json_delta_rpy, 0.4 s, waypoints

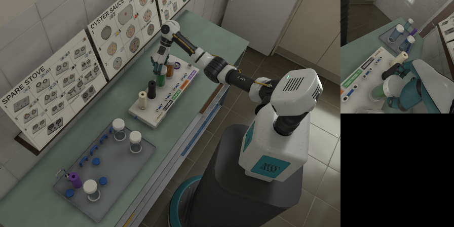R 524 -425 189, 0 0 -100, 22 98 0, 52, tips 15 13 124, 24 80 125, 6 80 125, -10 40 63, -21 39 57. Base. Camera 280 588 1485, 8 -51 -86, -96 -28 8

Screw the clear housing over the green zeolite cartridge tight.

{"arm": {"position": {"x": -1.0, "y": 0.7, "z": 0.0}, "rotation": {"roll": -0.3, "pitch": 0.2, "yaw": -35.4}, "grip": 0.38, "thumb": {"thumb_x": 0.7, "thumb_y": 12.7, "thumb_z": -1.6}, "index": {"index_x": -1.1, "index_y": -8.1, "index_z": -0.6}, "middle": {"middle_x": 0.0, "middle_y": -6.7, "middle_z": -0.5}, "ring": {"ring_x": 0.1, "ring_y": -0.1, "ring_z": -4.7}, "little": {"little_x": 0.2, "little_y": 0.0, "little_z": -3.5}}, "base": {"forward": -0.1, "left": -0.1, "turn_left": 0.0}}
